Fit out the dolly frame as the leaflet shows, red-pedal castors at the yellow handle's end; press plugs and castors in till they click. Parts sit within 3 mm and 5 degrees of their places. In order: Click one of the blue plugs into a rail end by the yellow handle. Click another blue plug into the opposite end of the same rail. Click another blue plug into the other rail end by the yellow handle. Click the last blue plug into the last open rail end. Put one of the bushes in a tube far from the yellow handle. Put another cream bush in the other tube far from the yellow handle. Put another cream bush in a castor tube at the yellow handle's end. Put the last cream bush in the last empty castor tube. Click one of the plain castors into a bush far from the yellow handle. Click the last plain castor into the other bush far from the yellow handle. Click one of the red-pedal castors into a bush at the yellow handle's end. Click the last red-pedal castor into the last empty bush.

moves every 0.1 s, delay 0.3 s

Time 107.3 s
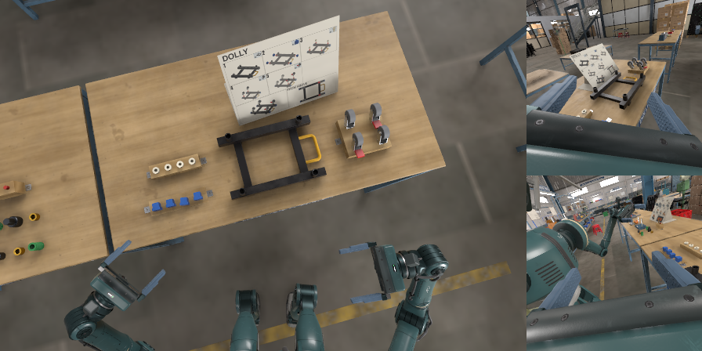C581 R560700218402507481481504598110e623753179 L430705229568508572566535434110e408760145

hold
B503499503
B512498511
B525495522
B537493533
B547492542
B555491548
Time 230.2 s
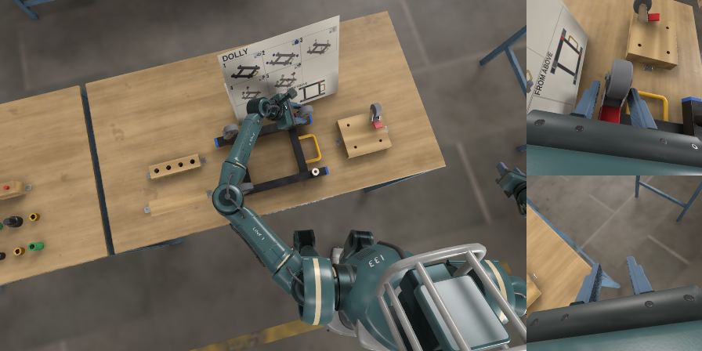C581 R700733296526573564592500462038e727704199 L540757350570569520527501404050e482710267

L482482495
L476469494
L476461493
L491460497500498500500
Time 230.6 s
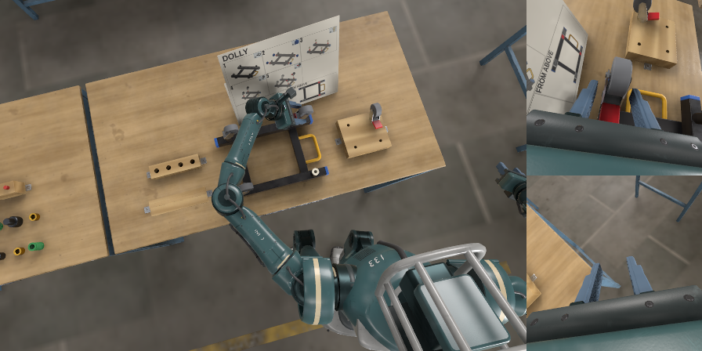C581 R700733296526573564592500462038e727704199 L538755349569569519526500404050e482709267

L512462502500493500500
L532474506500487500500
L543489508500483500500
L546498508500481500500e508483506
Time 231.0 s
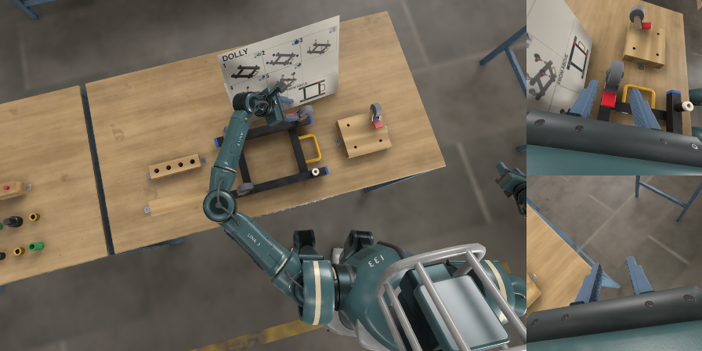C581 R700733296526573564592500462038e727704199 L533737347569569522531500405050e478702262

L544500508500480500500e512480509
L543500507499479500500
L542501506499479500500
L539501505499480500500
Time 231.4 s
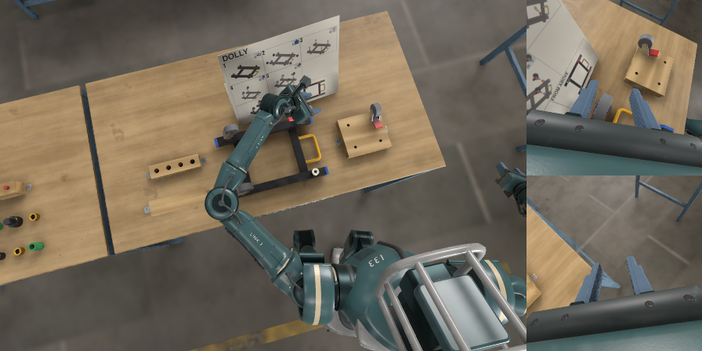C581 R700733296526573564592500462038e727704199 L549734351561569537552500414050e480698264

L538500503499480500500
L536500501500479500500
L535500500500479500500
L534500499499479500500
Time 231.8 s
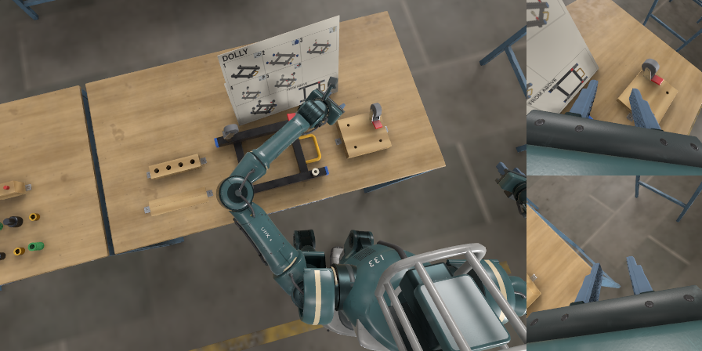C581 R700733296526573564592500462038e727704199 L569734354546570554577500436050e492684271

L533500498499479500500
L532502495500479500500e546487510
L532505493500480499500e547490508
L532510491500480499500
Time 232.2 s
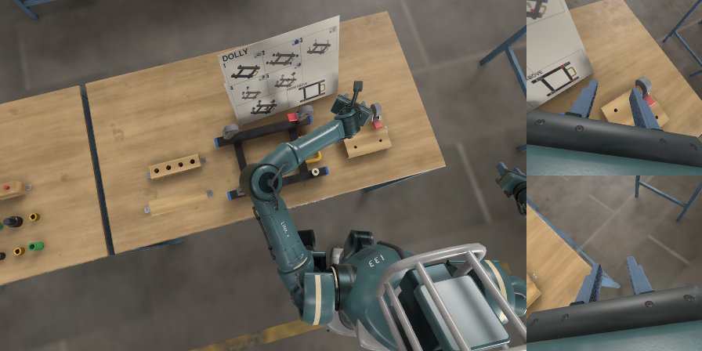C581 R700733296526573564592500462038e727704199 L584734353527571565592500461050e510675277

L531516489500480500500
L531525487499479500500
L531532485499479500500
L530536485500481500500
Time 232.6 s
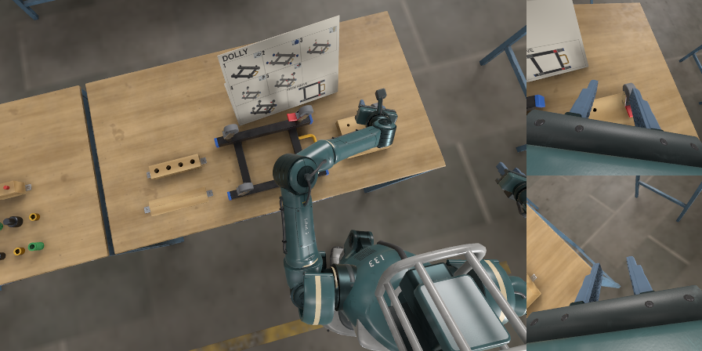C581 R700733296526573564592500462038e727704199 L598738350507571570599500490050e531673280

L529539485500482500500
L521534493500486500500e537535501
L510528503500492500500e519533503
L500517508e505519503
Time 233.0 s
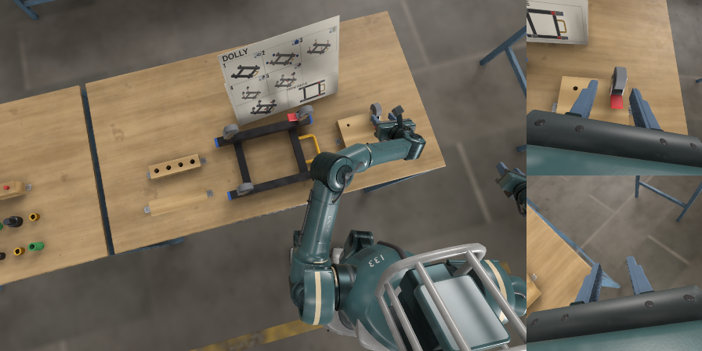C581 R700733296526573564592500462038e727704199 L611753344487571569598500519050e554683282

L498507505
hold
hold
L500501502
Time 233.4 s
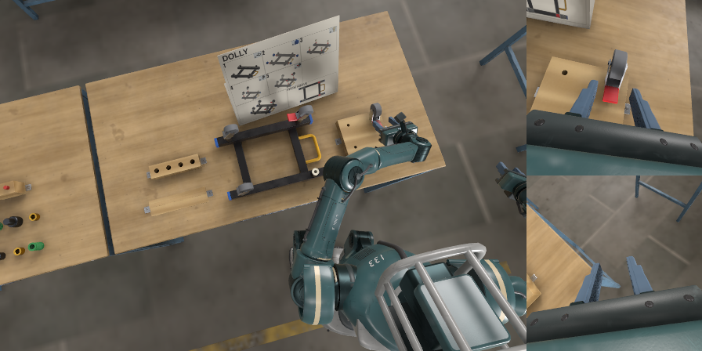C581 R700733296526573564592500462038e727704199 L613761346482571568597500526050e559692283

L499506509e499511502
L497513516e500521504
L496517518499499500500e499522502
L496516516
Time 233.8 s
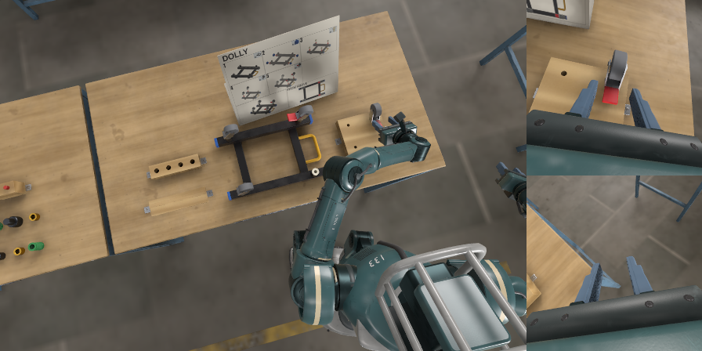C581 R700733296526573564592500462038e727704199 L613761346482571568597500525050e559693283

L497514513
L497511511
L499507506
L500502502
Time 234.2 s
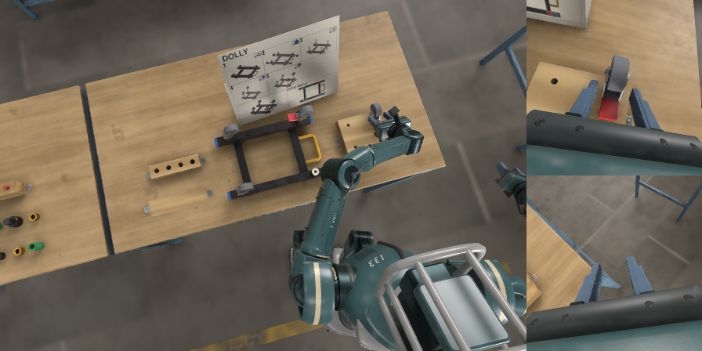C581 R700733296526573564592500462038e727704199 L611769354481572567596501526050e559702284

hold
hold
L500500500500500500460
L500500500500500500460
L500500500500500500460
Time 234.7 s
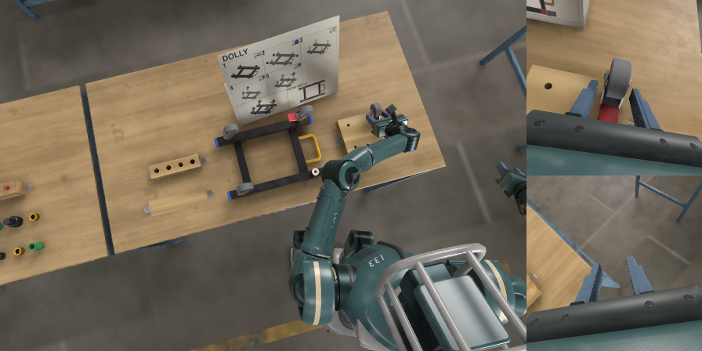C581 R700733296526573564592500462038e727704199 L611771355481572567597500526050e560704284

L500500500500500500462
hold
hold
L501494500
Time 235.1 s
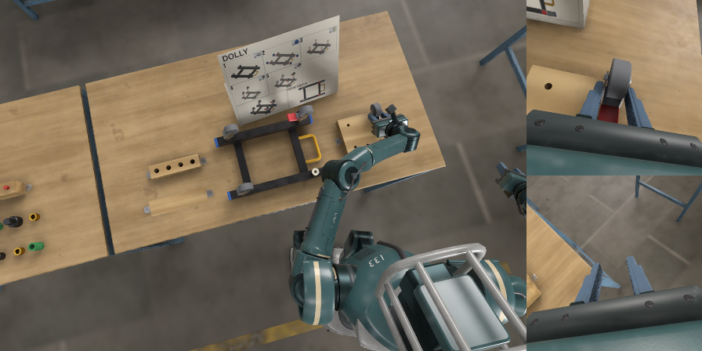C581 R700733296526573564592500462038e727704199 L610770356481572567596501526031e560704284

L501482500
L498470500501502499500
L494465498501506499500
L488465496500511500500
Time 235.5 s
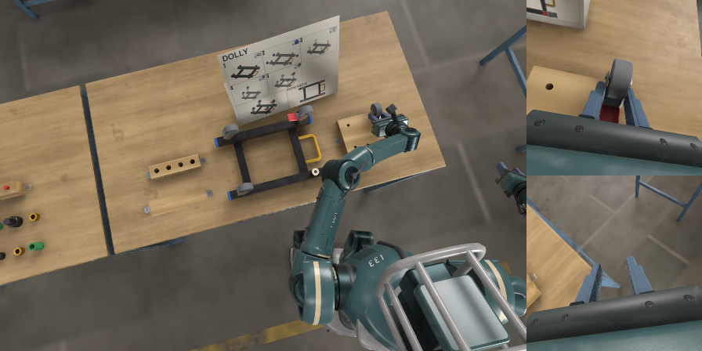C581 R700733296526573564592500462038e727704199 L610768356481572567596501526030e560702284

L483467494500516500500
L481470491500519500500
L480474488500519500500
L481479486500519500500
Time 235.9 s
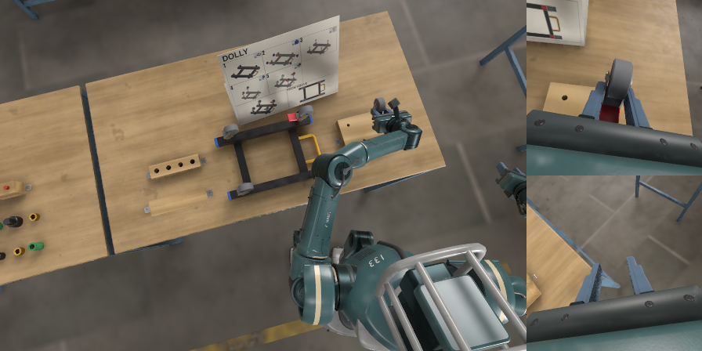C581 R700733296526573564592500462038e727704199 L606753354492571570599500511030e546690286

L481483485500520500500e453484492
L481490483500519500500e456488490
L480494481500519500500e456492488
L479498479500520500500e455496486
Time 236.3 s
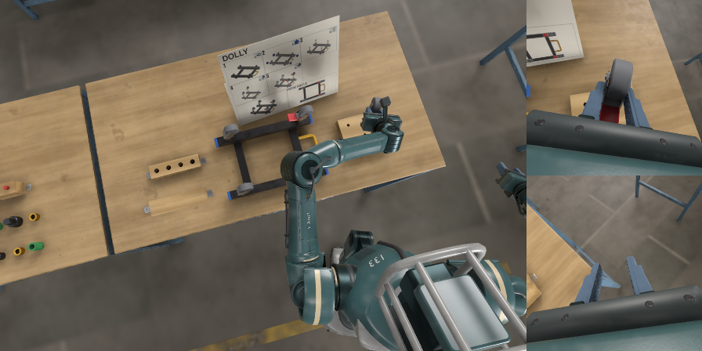C581 R700733296526573564592500462038e727704199 L598744348513571569598500482030e525681283

L478500478500519500500
L477500476500519500500
L477500475500519500500
L476500473499520500500
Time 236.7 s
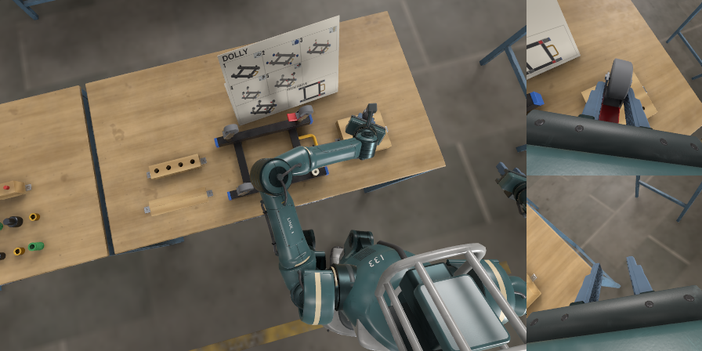C581 R700733296526573564592500462038e727704199 L589743339532571563589500455030e506679277

L475501472499519500500
L473502470500519500500e464501471
L472502468500520500500e465505469
L471502467500520500500e464515468
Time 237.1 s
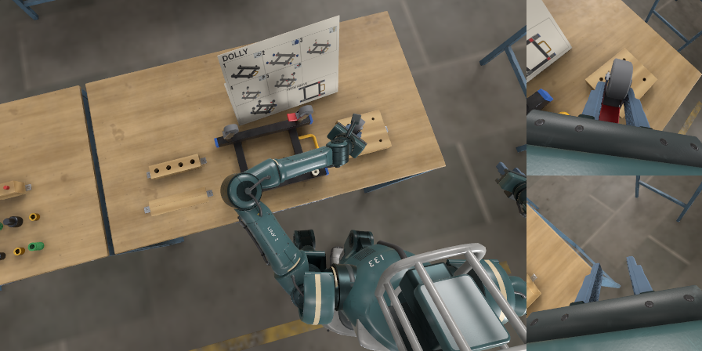C581 R700733296526573564592500462038e727704199 L579743327549571551573499431030e489680267

L469504467500520500500
L468505466500520501500
L468506466500519501500
L471505469499517500500
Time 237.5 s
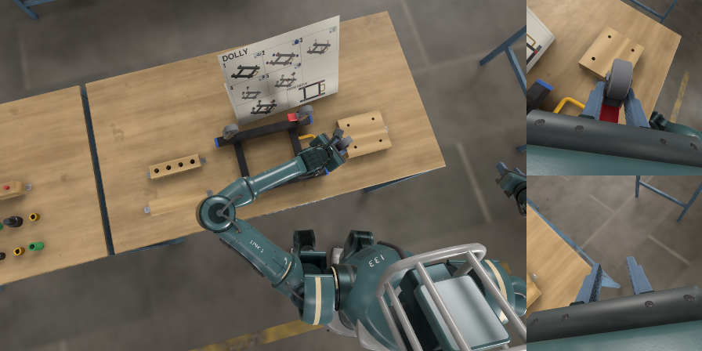C581 R700733296526573564592500462038e727704199 L567744313561571536550500414030e473686253

L476505476499513500500
L485503486499508500500
L494502494
hold
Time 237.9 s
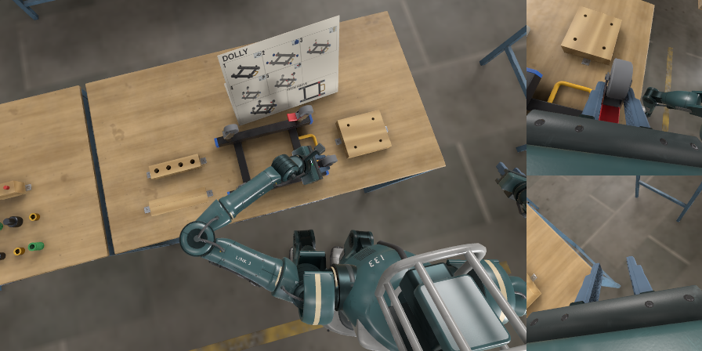C581 R700733296526573564592500462038e727704199 L555746300568570520529500404030e464696239

hold
hold
hold
L501504500500500501500
L502508500500500502500
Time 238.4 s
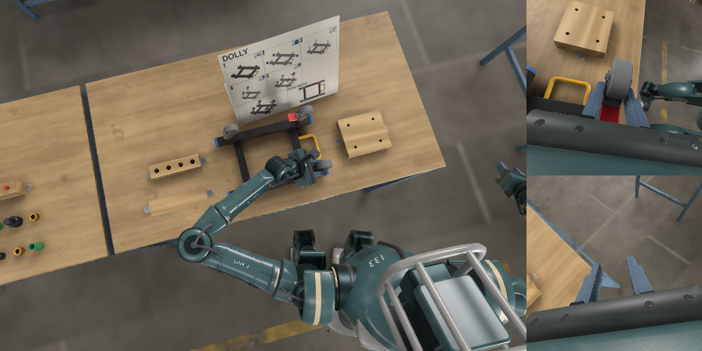C581 R700733296526573564592500462038e727704199 L554746299568571518526499403030e463697237

L501509500
L500508501
L500507500
L500506500
hold
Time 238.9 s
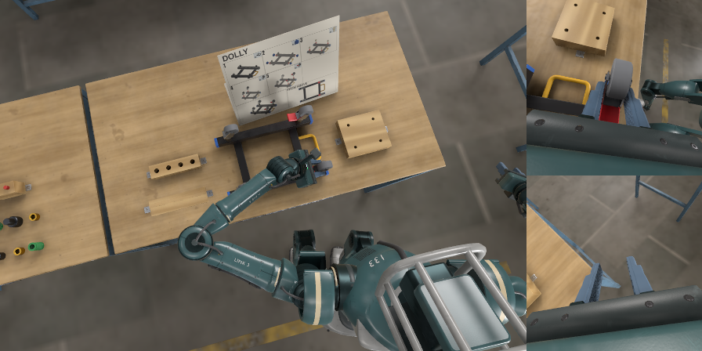C581 R700733296526573564592500462038e727704199 L554750299567572518526500403030e463698239

hold
hold
L500504500
L500509500
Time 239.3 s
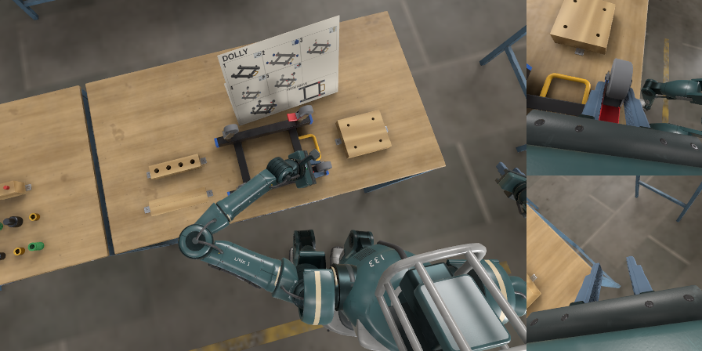C581 R700733296526573564592500462038e727704199 L554752299567572518526500403030e464698239

L500511500
L500510500
L500510499
L499510498
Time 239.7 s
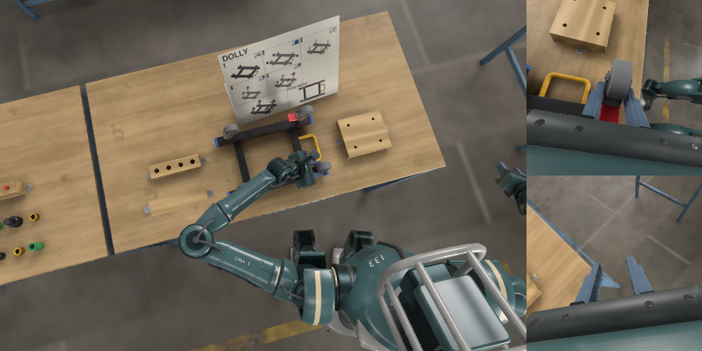C581 R700733296526573564592500462038e727704199 L554754299567572518526500403030e464699239

L499514497
L499518497
L499519496
L499519497
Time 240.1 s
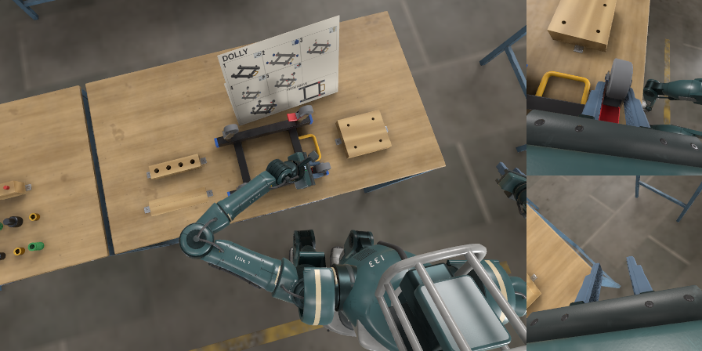C581 R700733296526573564592500462038e727704199 L554756299568571519526501404030e463700239

L499519496498500502500
L499518497
L499514497
L499508498
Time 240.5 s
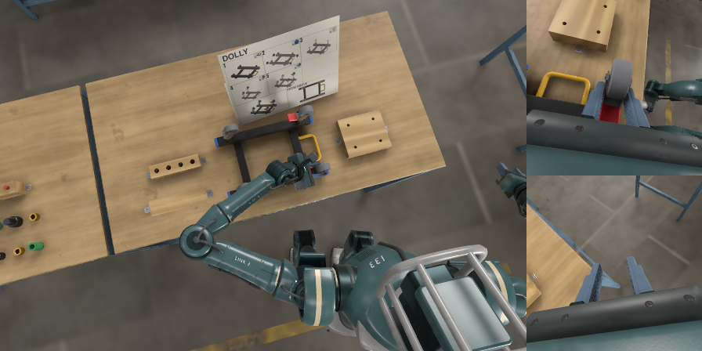C581 R701733296526573564592500462038e727704199 L554757299568570520526502404030e463700239

L500502499
L500498500e502493503
L500497500
hold
hold
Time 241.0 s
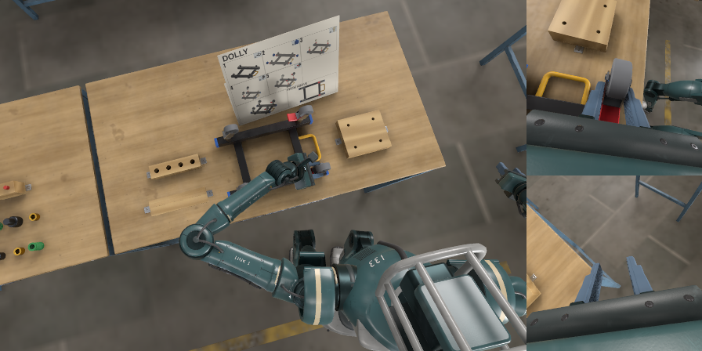C581 R700733296526573564592500462038e727704199 L554757299568571519526501404030e463700239

hold
L500499500500500500500
hold
hold
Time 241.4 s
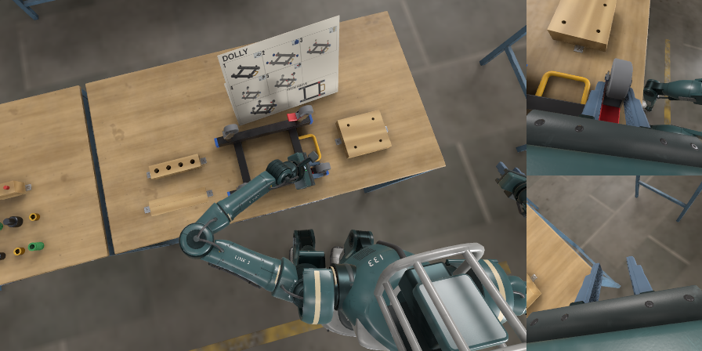C581 R700733296526573564592500462038e727705199 L554756299568571519526501403030e464699239

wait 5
L500500500500500500530
hold
hold
hold
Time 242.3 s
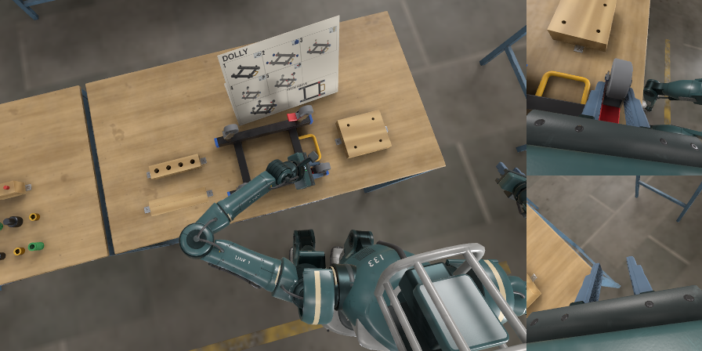C581 R700733296526573564592500462038e727704199 L554756299568571519526501403035e464699239

hold
hold
hold
L495494498500500501500
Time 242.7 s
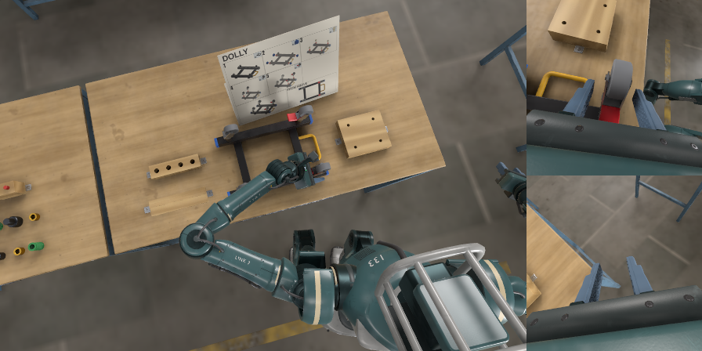C581 R700733296526573564592500462038e727704199 L554756299568571519526501403060e464699239

L487485497
L480477495
L477474492
L481472488
L489470485
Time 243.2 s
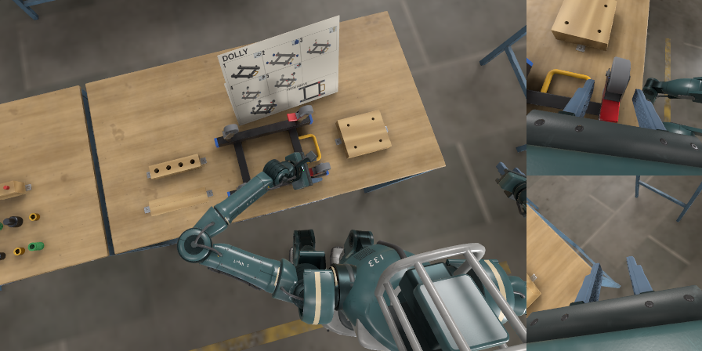C581 R700733296526573564592500462038e727704199 L551752298567572519526501404060e463699236

L495468483
L498468482
L499473484
L499480488
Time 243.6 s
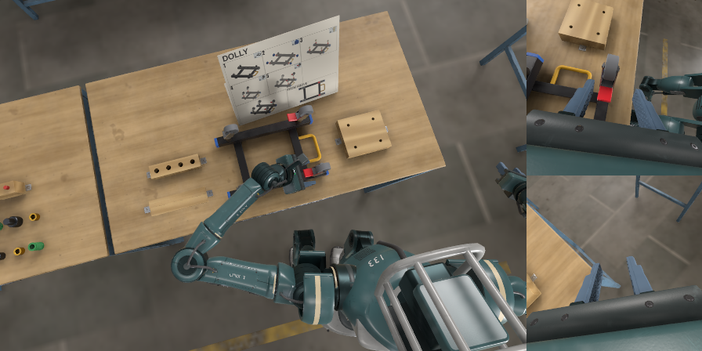C581 R700733296526573564592500462038e727704199 L544738292568571519526501404060e459702224

L499488493
L500495497
hold
hold
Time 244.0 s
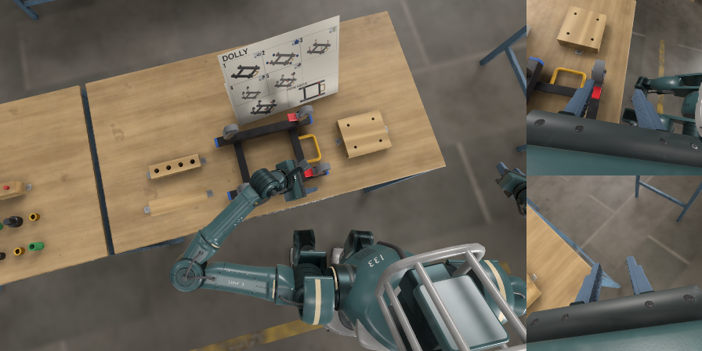C581 R700733296526573564592500462038e727704199 L543729286568571519526501403060e458703220

hold
hold
hold
hold
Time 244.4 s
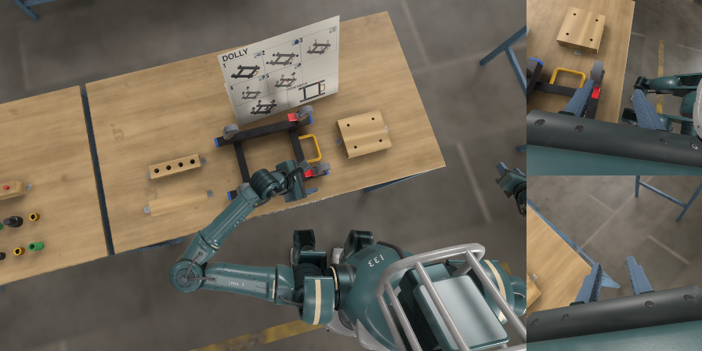C581 R700733296526573564592500462038e727704199 L544728286568571519526500403060e458703220

hold
hold
hold
hold
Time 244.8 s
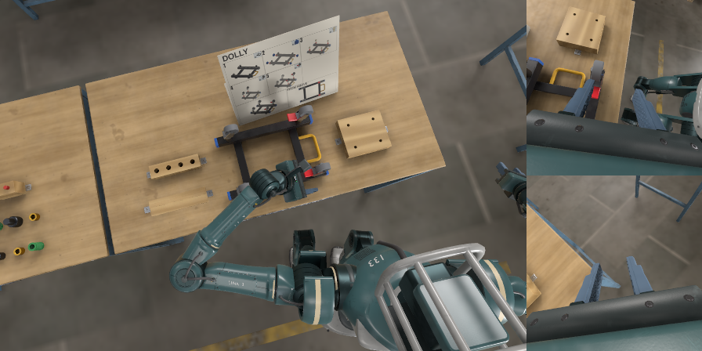C581 R700733296526573564592500462038e727704199 L544728286568571519526500403060e458703220

done
